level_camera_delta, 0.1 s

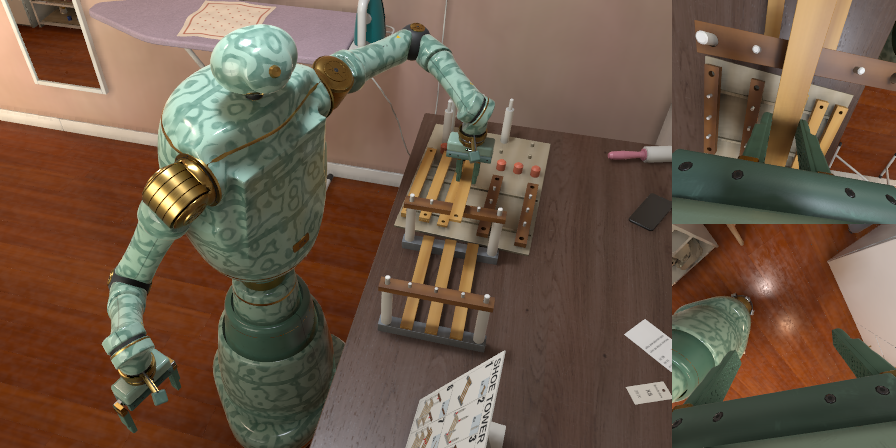R -412 1185 700, 0 100 0, -60 0 -80, 110. L 304 1089 1287, 1 100 0, -95 1 31, 29. Base. Camera 1305, -2 70 72, 100 3 0

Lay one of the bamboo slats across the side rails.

R500500500500500500500 L495500438499498500490
